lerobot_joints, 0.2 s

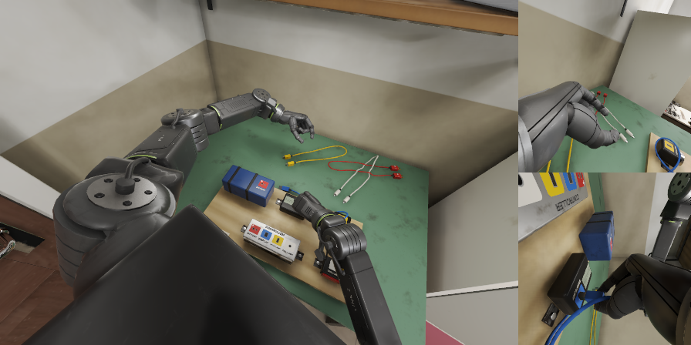R joints 13 8 -50 106 -155 46 121, 424 131 83, 65 24 -72, -16 97 19, 3, tips 8 25 104, 14 44 106, 5 38 53, -8 36 47, -18 35 43. L joints 57 47 -63 53 144 -67 -28, 581 241 180, -33 -80 -50, -90 42 -9, 15, tips 13 -20 105, 13 -59 105, 5 -36 62, -8 -34 55, -18 -33 49. Torso joints 774. Base. Head 40 53. Camera 109 50 635, 46 39 -80, 65 -76 0
{"right_j1.pos": 12.8, "right_j2.pos": 8.3, "right_j3.pos": -50.0, "right_j4.pos": 106.4, "right_j5.pos": -154.8, "right_j6.pos": 45.7, "right_j7.pos": 121.0, "right_grip.pos": 3, "right_thumb_x.pos": 8.5, "right_thumb_y.pos": 25.4, "right_thumb_z.pos": 104.3, "right_index_x.pos": 13.8, "right_index_y.pos": 43.8, "right_index_z.pos": 105.6, "right_middle_x.pos": 5.4, "right_middle_y.pos": 37.7, "right_middle_z.pos": 53.1, "right_ring_x.pos": -8.1, "right_ring_y.pos": 36.2, "right_ring_z.pos": 46.9, "right_little_x.pos": -18.4, "right_little_y.pos": 35.1, "right_little_z.pos": 42.8, "left_j1.pos": 56.6, "left_j2.pos": 46.7, "left_j3.pos": -62.6, "left_j4.pos": 53.4, "left_j5.pos": 143.8, "left_j6.pos": -66.8, "left_j7.pos": -27.6, "left_grip.pos": 19, "left_thumb_x.pos": 12.7, "left_thumb_y.pos": -19.9, "left_thumb_z.pos": 104.6, "left_index_x.pos": 12.6, "left_index_y.pos": -58.8, "left_index_z.pos": 105.1, "left_middle_x.pos": 5.1, "left_middle_y.pos": -36.3, "left_middle_z.pos": 62.1, "left_ring_x.pos": -8.4, "left_ring_y.pos": -33.8, "left_ring_z.pos": 55.2, "left_little_x.pos": -18.4, "left_little_y.pos": -33.4, "left_little_z.pos": 49.4, "t1.pos": 773.7, "forward.pos": 0.0, "left.pos": 0.0, "turn_left.pos": 0.0, "pan.pos": 40.3, "tilt.pos": 53.2}

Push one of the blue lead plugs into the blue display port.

{"right_j1.pos": 12.2, "right_j2.pos": 10.0, "right_j3.pos": -49.9, "right_j4.pos": 104.4, "right_j5.pos": -150.0, "right_j6.pos": 39.7, "right_j7.pos": 118.9, "right_grip.pos": 0, "right_thumb_x.pos": 15.5, "right_thumb_y.pos": 53.0, "right_thumb_z.pos": 92.7, "right_index_x.pos": 19.9, "right_index_y.pos": 16.1, "right_index_z.pos": 90.1, "right_middle_x.pos": 5.4, "right_middle_y.pos": 37.1, "right_middle_z.pos": 53.8, "right_ring_x.pos": -8.2, "right_ring_y.pos": 35.3, "right_ring_z.pos": 47.5, "right_little_x.pos": -18.2, "right_little_y.pos": 35.1, "right_little_z.pos": 42.8, "left_j1.pos": 56.9, "left_j2.pos": 46.3, "left_j3.pos": -62.6, "left_j4.pos": 52.7, "left_j5.pos": 143.7, "left_j6.pos": -67.1, "left_j7.pos": -27.6, "left_grip.pos": 19, "left_thumb_x.pos": 12.6, "left_thumb_y.pos": -19.3, "left_thumb_z.pos": 104.6, "left_index_x.pos": 12.6, "left_index_y.pos": -58.8, "left_index_z.pos": 105.4, "left_middle_x.pos": 5.1, "left_middle_y.pos": -36.4, "left_middle_z.pos": 62.3, "left_ring_x.pos": -8.8, "left_ring_y.pos": -34.0, "left_ring_z.pos": 54.6, "left_little_x.pos": -18.1, "left_little_y.pos": -33.4, "left_little_z.pos": 49.2, "t1.pos": 773.3, "forward.pos": 0.1, "left.pos": 0.2, "turn_left.pos": 0.0, "pan.pos": 40.3, "tilt.pos": 53.2}
